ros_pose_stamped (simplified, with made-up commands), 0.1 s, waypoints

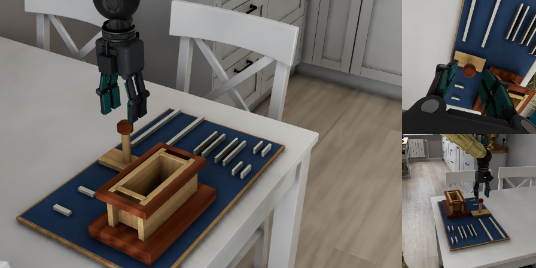R 797 -177 905, 0 0 -100, -100 6 0, 56. Camera 201 622 1448, 39 -76 -52, -88 -47 2
pose: {position: {x: 0.7973, y: -0.1766, z: 0.9045}, orientation: {x: 0.685, y: -0.729, z: 0.000, w: 0.001}}
gripper: {position: 0.0560}

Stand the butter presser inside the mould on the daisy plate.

pose: {position: {x: 0.7965, y: -0.1764, z: 0.8892}, orientation: {x: 0.687, y: -0.726, z: 0.001, w: -0.002}}
gripper: {position: 0.0555}
